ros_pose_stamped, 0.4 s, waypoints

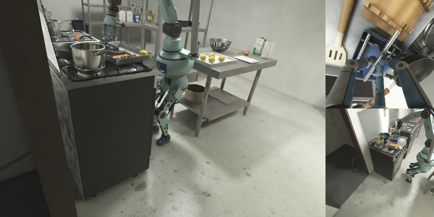R 511 -8 1021, 23 5 -97, 96 12 23, 5, tips 0 -17 146, 6 4 145, -6 4 146. Base. Camera 1078 1317 1314, -56 -67 -49, -80 60 10
pose: {position: {x: 0.5111, y: -0.0082, z: 1.0208}, orientation: {x: 0.656, y: 0.745, z: 0.094, w: 0.071}}
gripper: {position: 0.0053}
thumb: {thumb_x: 0.0000, thumb_y: -0.0173, thumb_z: 0.1464}
index: {index_x: 0.0060, index_y: 0.0041, index_z: 0.1455}
middle: {middle_x: -0.0062, middle_y: 0.0041, middle_z: 0.1460}
base: {forward: 0.0000, left: 0.0000, turn_left: 0.000}

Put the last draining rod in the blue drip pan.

pose: {position: {x: 0.5095, y: -0.0465, z: 1.0087}, orientation: {x: 0.659, y: 0.747, z: 0.070, w: 0.054}}
gripper: {position: 0.0000}
thumb: {thumb_x: 0.0000, thumb_y: -0.0083, thumb_z: 0.1427}
index: {index_x: -0.0028, index_y: -0.0021, index_z: 0.1407}
middle: {middle_x: 0.0033, middle_y: -0.0020, middle_z: 0.1399}
